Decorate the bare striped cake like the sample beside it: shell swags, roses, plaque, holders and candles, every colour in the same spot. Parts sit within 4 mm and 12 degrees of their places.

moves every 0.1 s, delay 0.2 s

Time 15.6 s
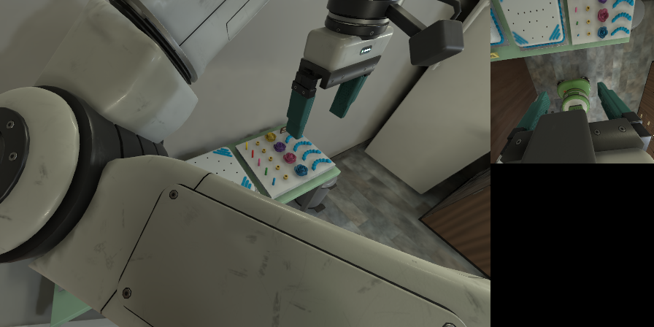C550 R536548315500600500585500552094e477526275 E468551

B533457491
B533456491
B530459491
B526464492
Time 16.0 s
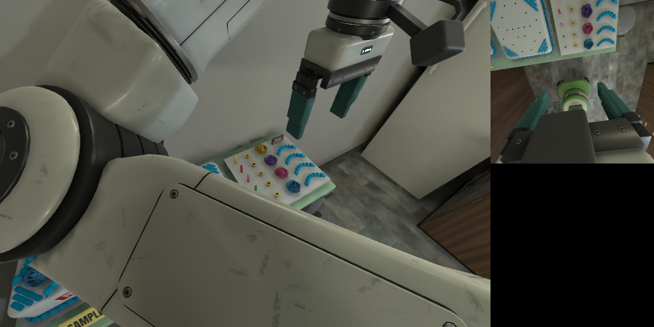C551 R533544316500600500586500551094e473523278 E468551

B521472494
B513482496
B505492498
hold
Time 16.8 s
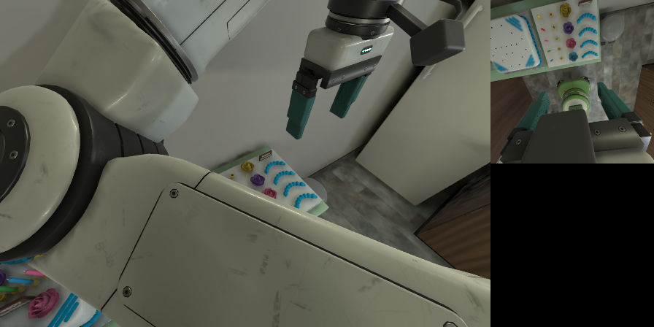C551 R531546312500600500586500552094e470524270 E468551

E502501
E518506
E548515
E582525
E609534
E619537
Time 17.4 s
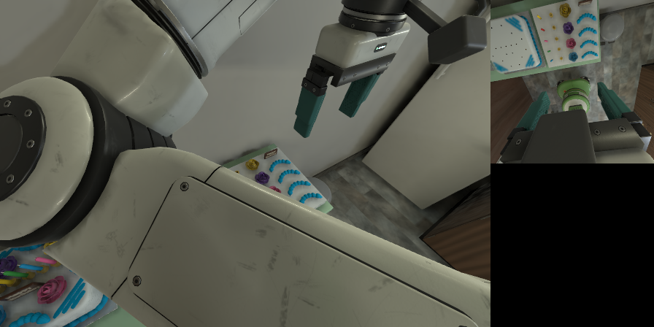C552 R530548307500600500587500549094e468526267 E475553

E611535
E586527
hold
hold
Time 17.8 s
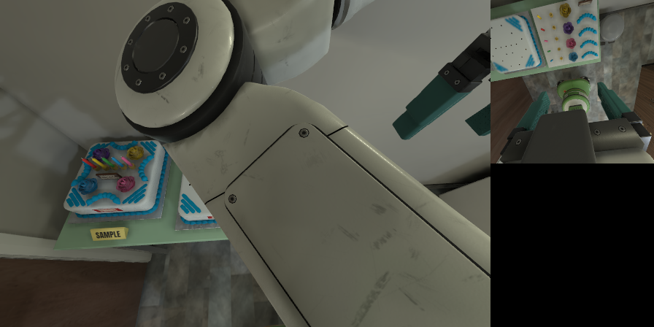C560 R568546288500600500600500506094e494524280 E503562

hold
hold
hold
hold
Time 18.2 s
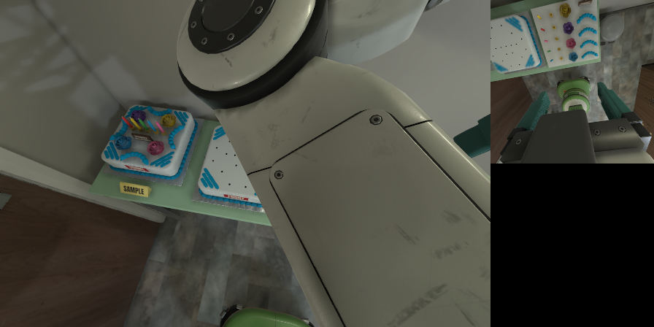C564 R572546275500600500598500482094e498524284 E510564

hold
R502502501500501500460e500496499
R505505502500502500460e498493499
R509514504500506500460e499492499
R512523505500512500500e496488498
R513531506500516500500e497489498
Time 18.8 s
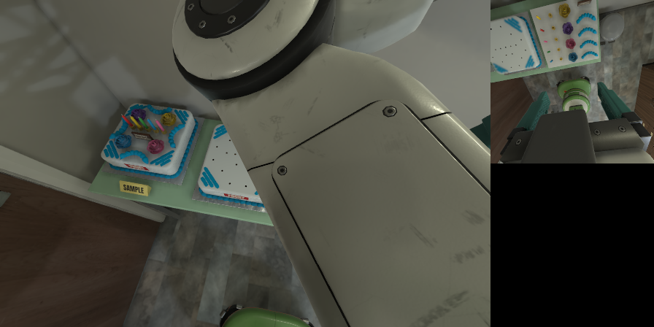C564 R580543279500600500598500481094e504517286 E510564

R513531506500518500460e499488499
R513532506500519499460e504496501
R513533506500520499460e508509504
R513533506500520499466e509517505
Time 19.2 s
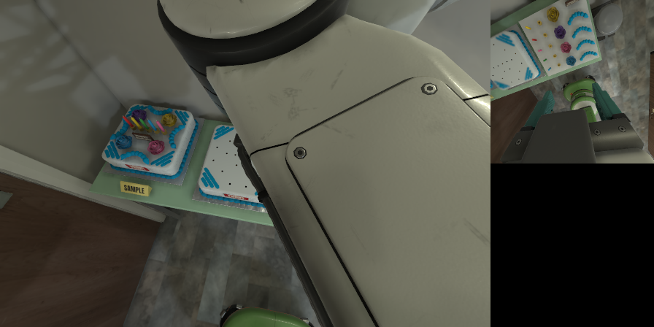C564 R579560278499600500590501457067e499518283 E510564

R513533506500519500500
R513533505501519500500
R513533505501519500500
R513534505500519500500
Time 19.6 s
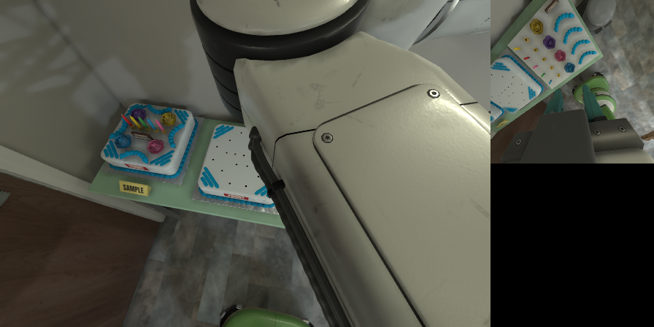C564 R590570285500600500576500435031e509521288 E510564

R512533506500519500500
R512533505500520499500e509517502
R512533505500519499500e511513502
R512534505500519500500e511515502
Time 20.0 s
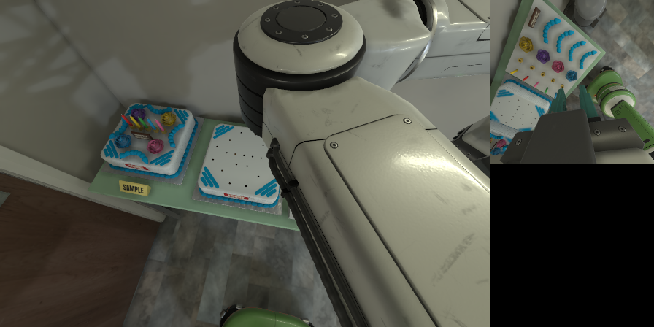C564 R595584287500600500555500417028e514530290 E510564

R512534506500519500500e512521501
R511533506500519500500e511524500
R511533505501519500500
R512534504501520500500
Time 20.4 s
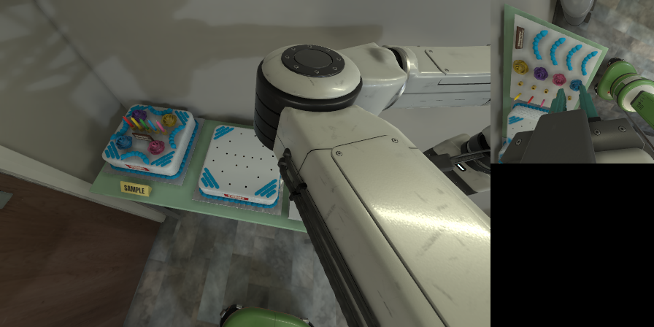C564 R594603285500600499528499404028e513543287 E510564

R512533505500520499500
R511534505500519500500
R510533505500518500500
R510533504501514500500
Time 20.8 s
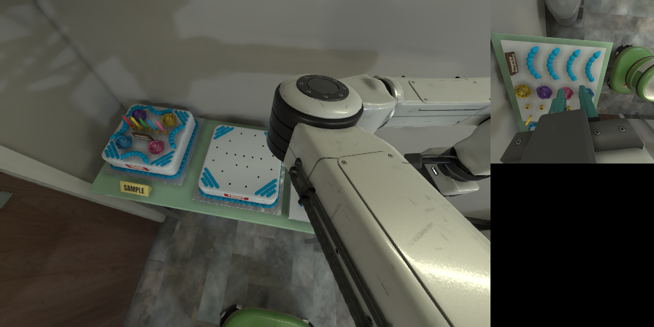C564 R605614292500600499502499400028e524546290 E510564

R507531503500509500500e510513498
R505522502e506507499
R502512501e502504499
hold
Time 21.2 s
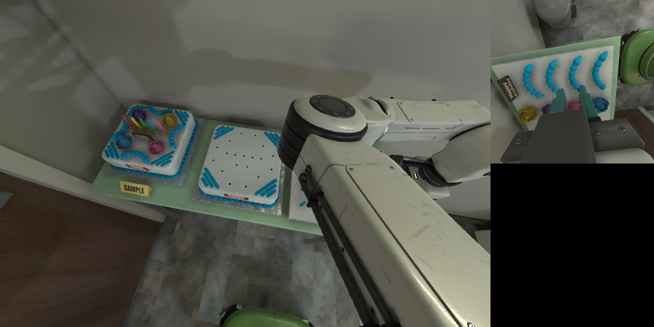C564 R609627293499600499484499401028e529551290 E510564

hold
hold
hold
R500500500
hold
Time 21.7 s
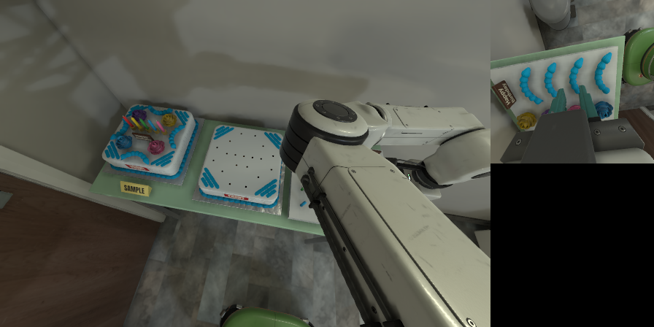C564 R603633289500600500482500402028e523556287 E510564

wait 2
R500504499
R500510498
R499520497500501500500
R499527497
R499527498
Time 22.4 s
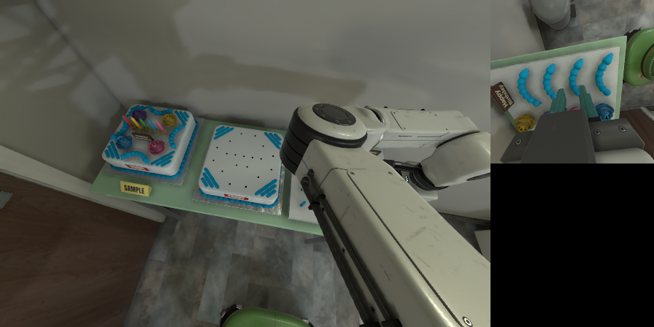C564 R603637288500600500482500402028e523558286 E510564

R500521499
R500512500
R500505500
hold
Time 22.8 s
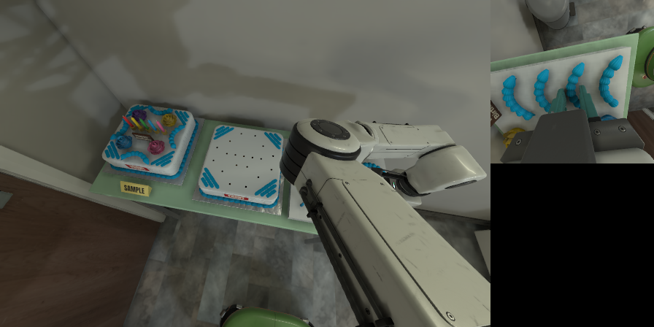C564 R603646287499600500482499402028e524563284 E510564

hold
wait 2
R500499500500500499497
R500499500500500499496
hold
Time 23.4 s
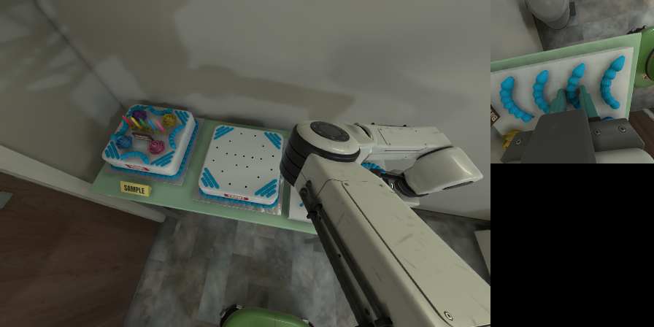C564 R603646287500600500482500402028e524564284 E510564

hold
R500500499500500501497
hold
R500500500500500500497
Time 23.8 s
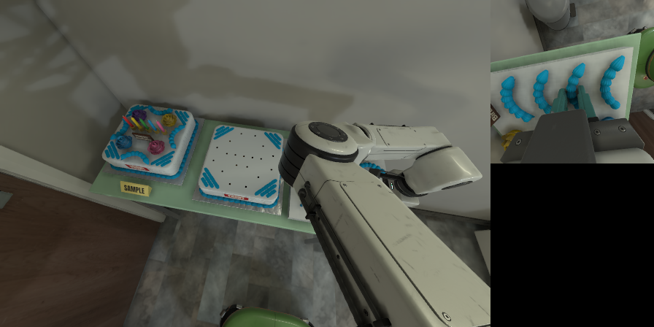C564 R603646287500600500482500402021e524564284 E510564

hold
R500499500
R500495500
R500489500
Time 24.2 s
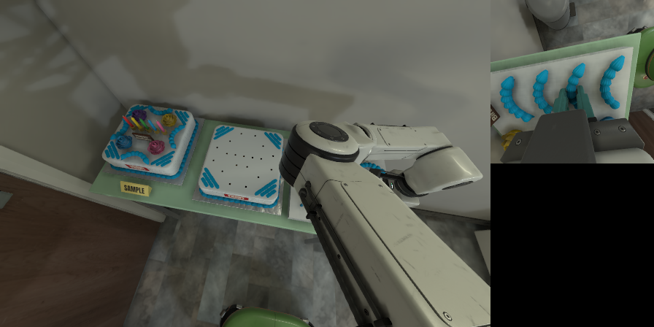C564 R603646287500600500482500402021e524564284 E510564

R500482500e498487505
R500476500
R499472500
R497472500
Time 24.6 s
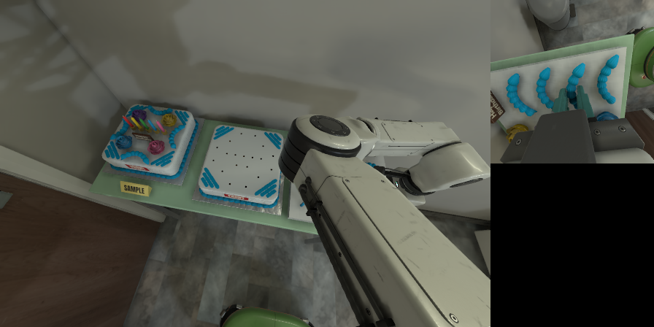C564 R603640287500600500482500402021e523559285 E510564

R488477501
R477483502
R463486503
R453488503e455487489
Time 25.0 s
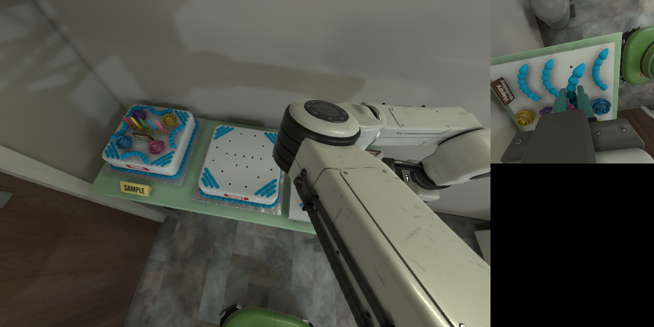C564 R598630288500600500482500402021e517554286 E510564

R447489504e450485485
R446490504e450485481
R445491505e451487477
R445493504e453487474
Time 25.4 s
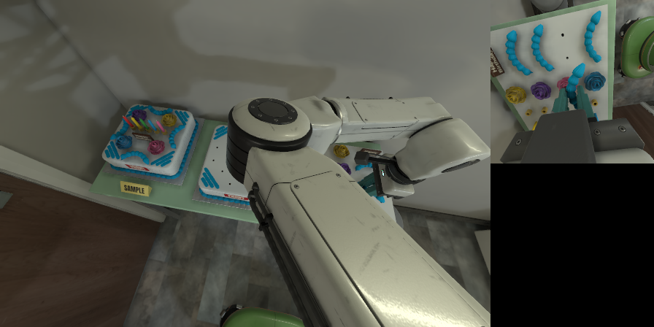C564 R577625290500600500482500402021e497549280 E510564

R445493504e454486471
R445493504
R444494505
R444495505
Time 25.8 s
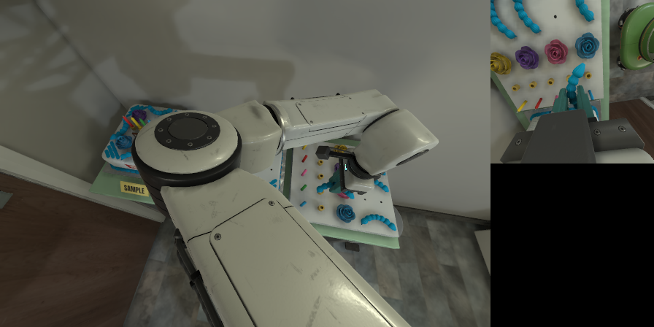C564 R554622292500600500482500402021e478543268 E510564

R444495504e465500459
R445496504e469504458
R445497504e474500461
R445497505e477501461
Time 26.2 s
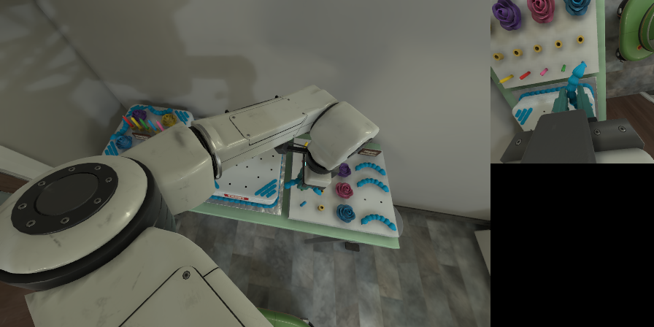C564 R531621294500600500482500402021e463542251 E510564

R444498505e481508461
R445499505e484504465
R447501504e487498471
R452502504e490497476
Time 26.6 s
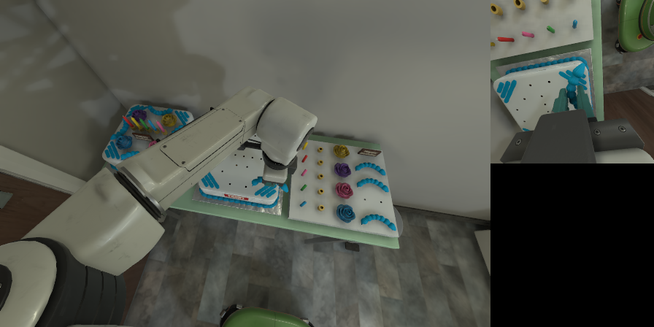C564 R508620296500600499482500402021e454544236 E510564

R462506503e494499484
R474508502
R486508501
R495507500
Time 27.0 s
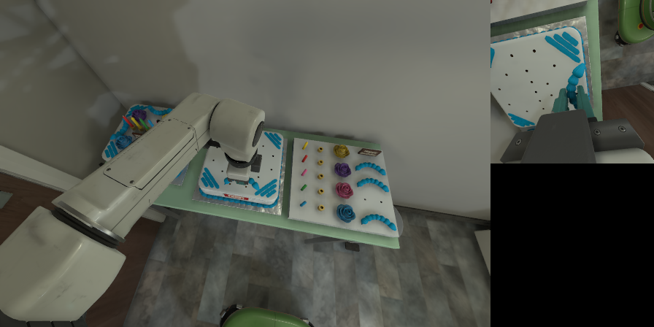C564 R492622298500600499482500402021e451543229 E510564

hold
hold
hold
hold
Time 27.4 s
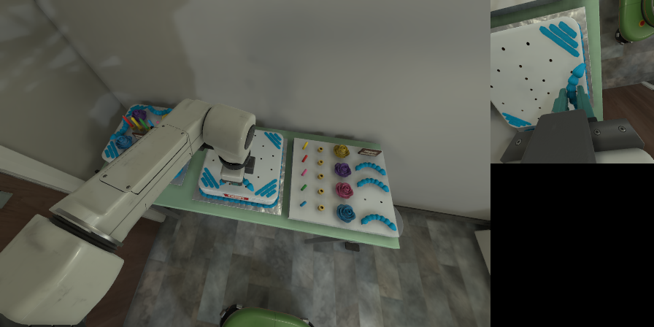C564 R496620300500600500484500401021e458541230 E510564

R500500500500499500500
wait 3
R501505500
R501510500
R500514500
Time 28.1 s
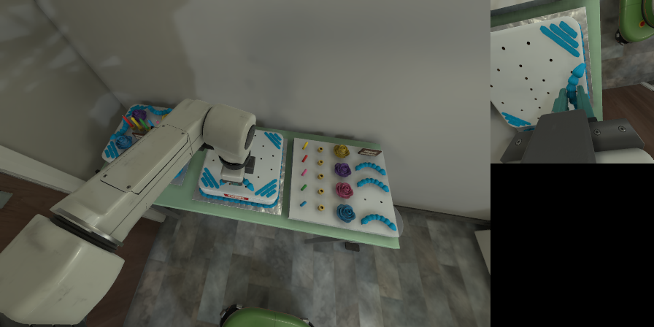C564 R496620300500600500484500401021e459541230 E510564

R500514501
R500513501
R501512500
R500511499
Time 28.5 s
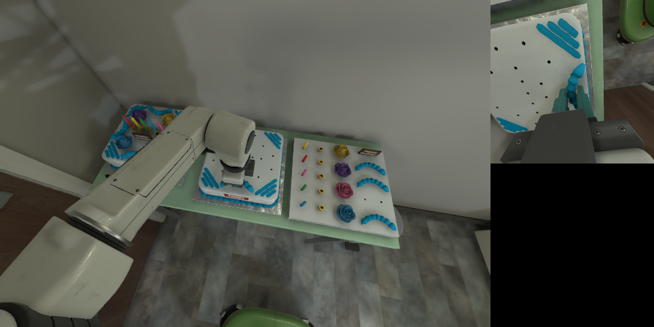C564 R496626301500600500484500401021e460545230 E510564

R500510500
hold
hold
R500500500
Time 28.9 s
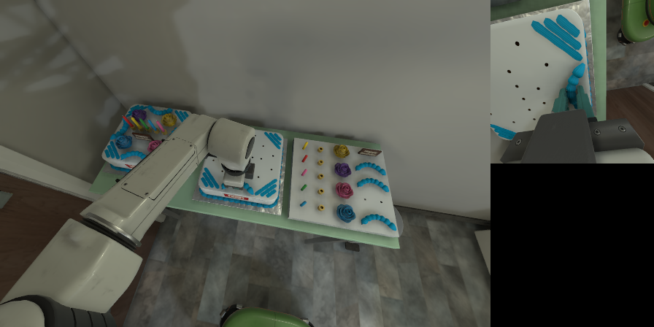C564 R496631301500600500484500401021e460547231 E510564

hold
hold
R500500500500500500508
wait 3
R500498500
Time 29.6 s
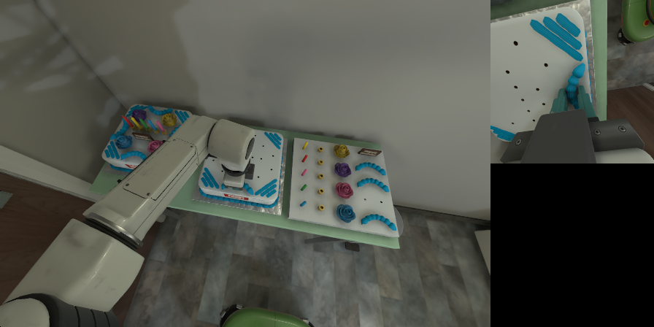C564 R496631301500600500484500401029e460547231 E510564

R500496500
R501491499
R502484499
R508482498e497487501
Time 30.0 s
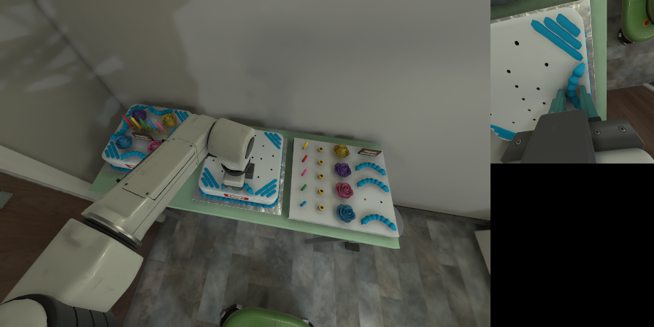C564 R496629301500600500484500401029e460546230 E510564

R519486496
R533491493
R545494490
R553496487
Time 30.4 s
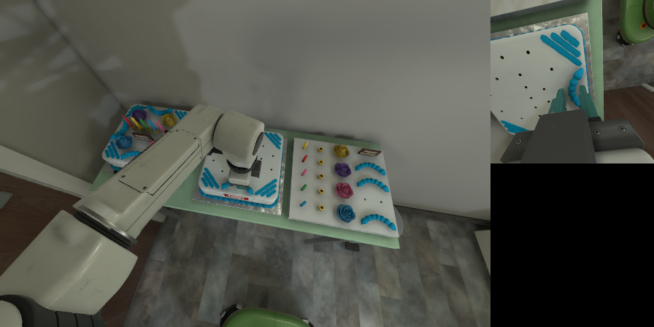C564 R498627296500600500482500402029e453547231 E510564

R556498487e512506525
R556500487500501500500e515508528
R556501487e518510530
R557502487e522513532
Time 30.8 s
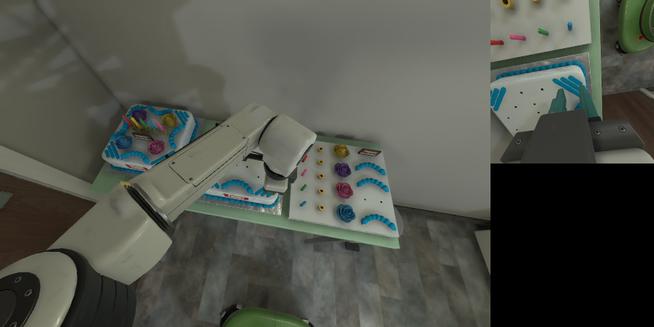C564 R526622294500600500484500401029e465546242 E510564

R556502487
R556502488
R556503487
R556504487
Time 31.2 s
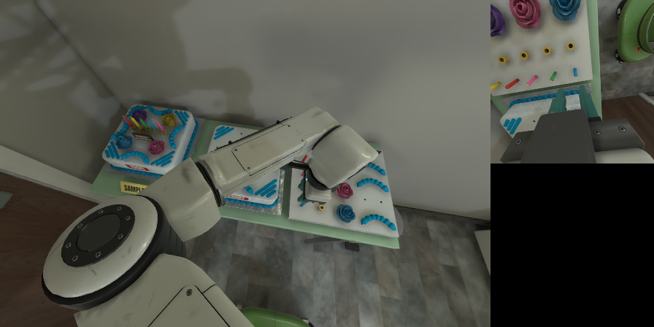C564 R544627285500600500482500402029e468555254 E510564

R556505487
R556505488
R556506487e548515529
R556507488e551513527
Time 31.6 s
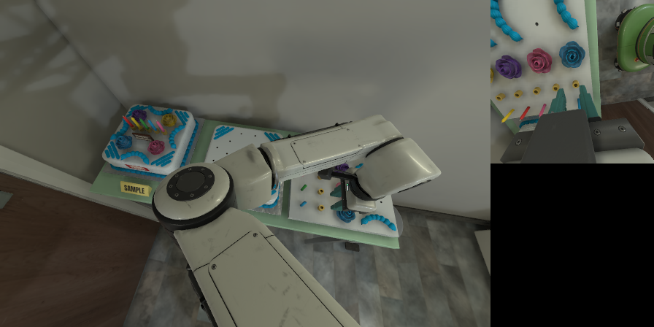C564 R567629280500600500482500402029e486563267 E510564

R556508487
R552509488
R546510489
R534512492
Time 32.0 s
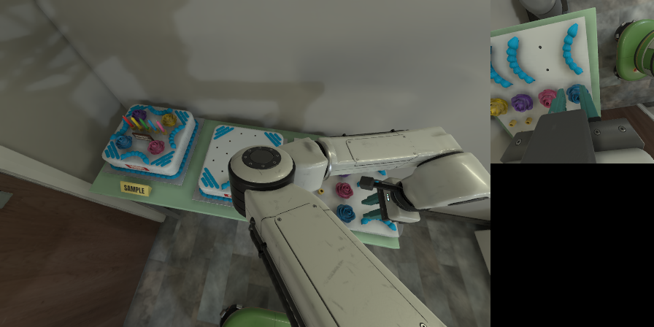C564 R590632275500600500482500402029e507569276 E510564

R521513495
R509511498
R503506499
R501502500
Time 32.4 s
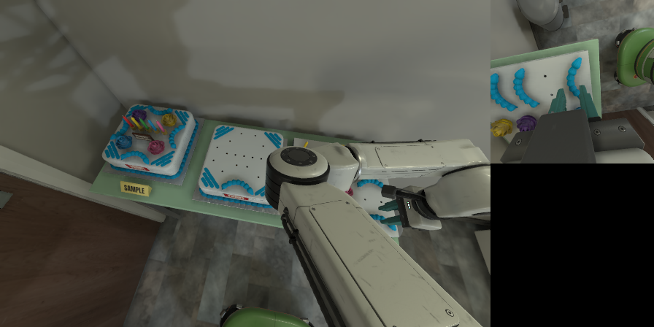C564 R600637272500600500482500402029e517573278 E510564

hold
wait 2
R499505500
R499512500
R500518500
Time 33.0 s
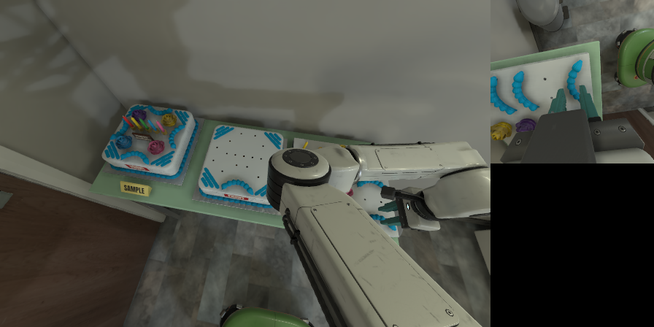C564 R600638272500600500482500402029e518574277 E510564

R500519500
R500514500
R500506500
hold
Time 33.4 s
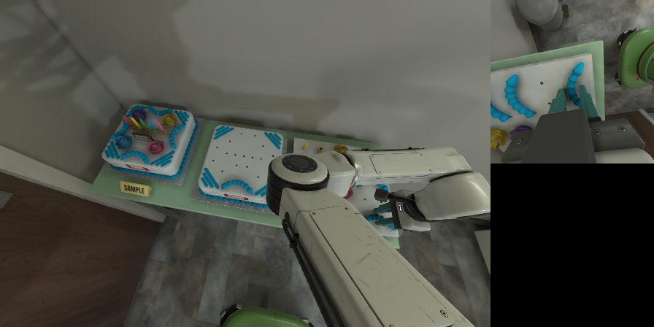C564 R600645272500600500482500402029e518577275 E510564

hold
hold
R500500500
R500500500500500500497
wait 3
R500499500500500500497
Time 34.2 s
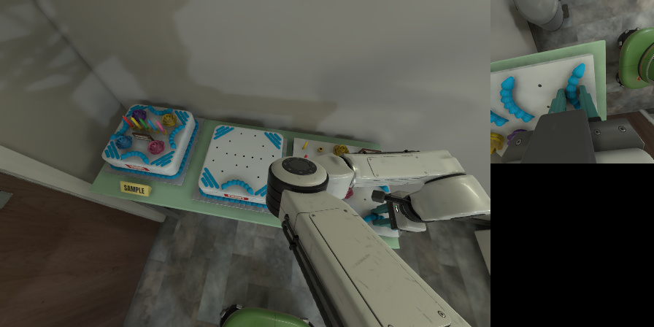C564 R600646272500600500482500402029e518577275 E510564

hold
R500500500500500500497
hold
hold
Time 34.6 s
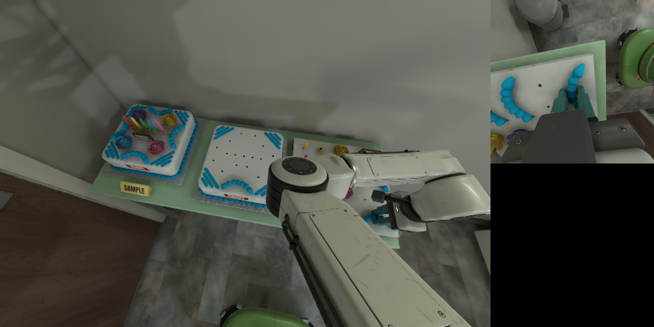C564 R600646272500600500482500402021e518577275 E510564

hold
R500497500
R500492500
R500485500
R500478500e500488507
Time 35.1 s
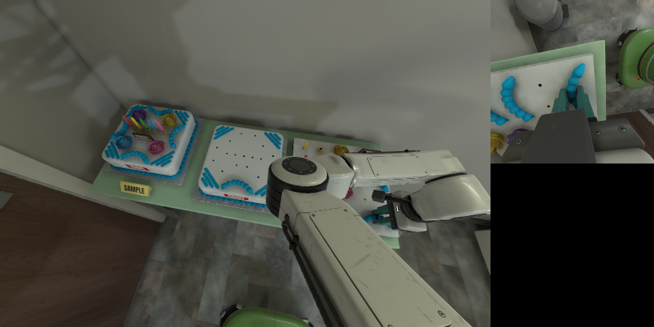C564 R600645272500600500482500402021e518576276 E510564

R500474500500498500500
R499471500500494500500
R494475502500490500500
R486482505500485500500
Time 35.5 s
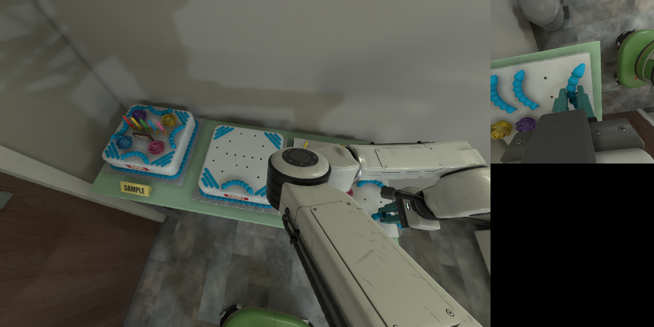C564 R600635272500600500485500401021e517572278 E510564

R480488508500482500500
R477491510500481500500
R477493510500480500500
R476494510500480500500
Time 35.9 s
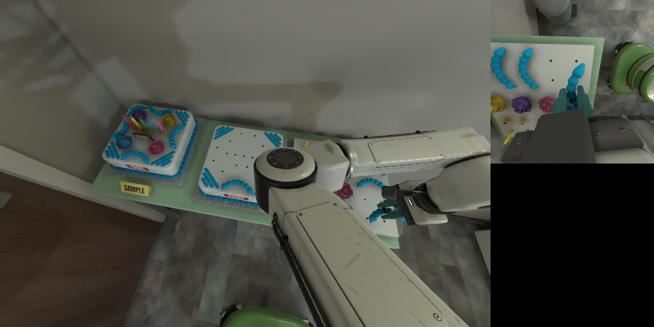C564 R593629275500600500509500400021e510572276 E510564

R476495510500480501500
R476495511500480501500e480499491
R477496512500481500500
R476495512500481500500
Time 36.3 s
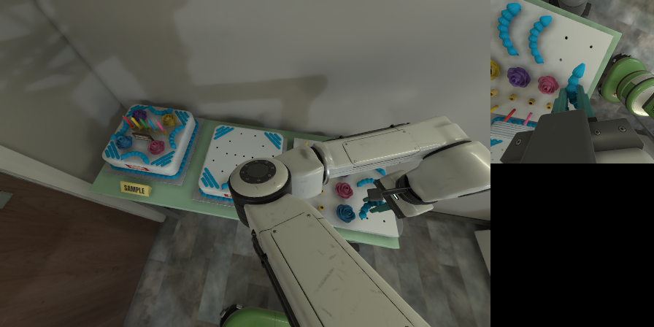C564 R583627280500600500537500407021e501573271 E510564

R477496512500480500500
R477496512500480500500
R477497513500481500500
R477496513500481501500
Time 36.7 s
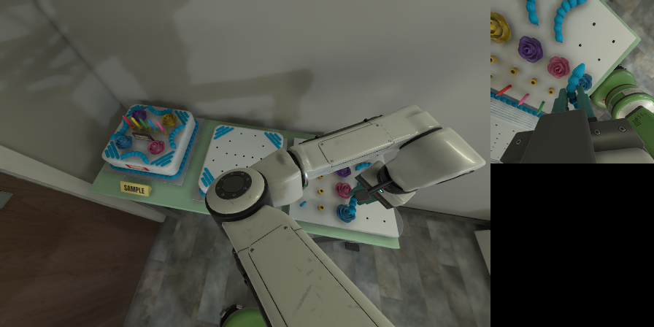C564 R573625285500600500562500421021e493573266 E510564

R477496513500480501500
R477497513500480500500
R477497514500481500500
R478497514500481500500e488499490
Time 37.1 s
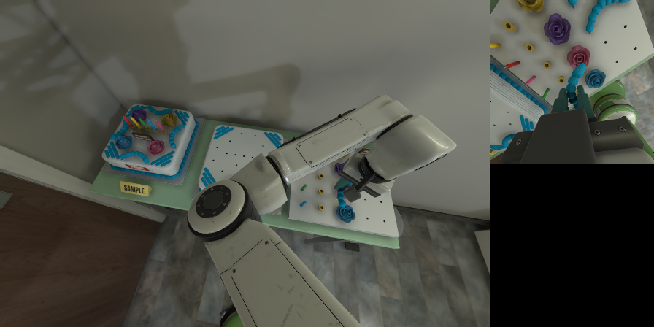C564 R565624290500600500579500439021e488574262 E510564

R478497514500480500500e489499491
R477497514500480500500e489497492
R478497514500481500500e487489496
R478497515500481500500e487487497
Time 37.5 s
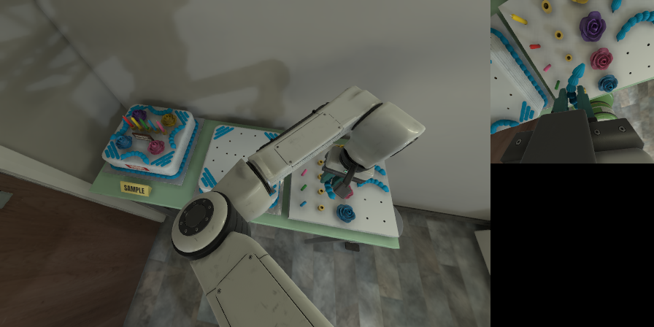C564 R554623297500600500594500467021e482574257 E510564

R478498515500480500500e491493496
R478498515500480500500
R479498515501480501500
R479498516501481501500
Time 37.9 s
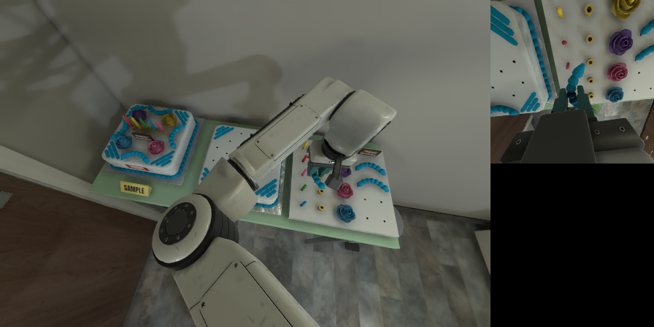C564 R545622303500600500600500495021e478571255 E510564

R479498516500481500500
R479498516500480500500
R479498516500480500500
R479498516500481500500
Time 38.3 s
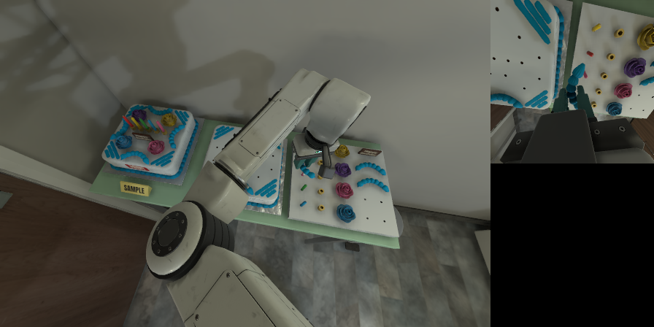C564 R542617313500600500597500525021e483568255 E510564

R479498516500481500500e497497499
R479498517501480500500e498496501
R479499517501480500500
R480499517500480500500
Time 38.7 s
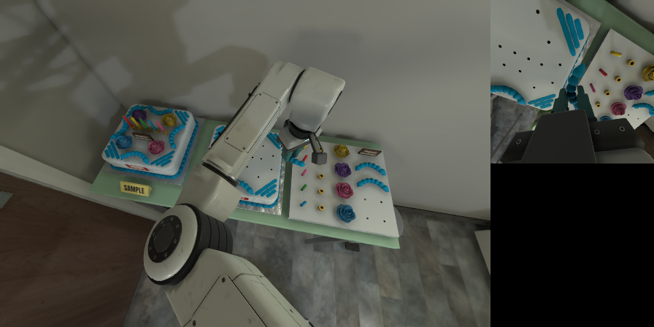C564 R533617320500600500586500551021e483567255 E510564

R480499517500481500500
R480499518500481500500
R481499518500480500500
R481499518500480501500
